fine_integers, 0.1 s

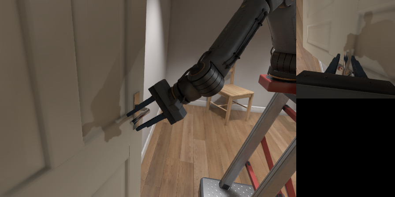R 640 492 1014, 75 -15 -64, 62 -17 76, 46. Camera 484 1087 1332, 18 -92 -36, -98 -21 4
63998,49213,101441,18752,14678,7190,4586

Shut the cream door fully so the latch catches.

64851,49041,100771,18753,14678,7192,586
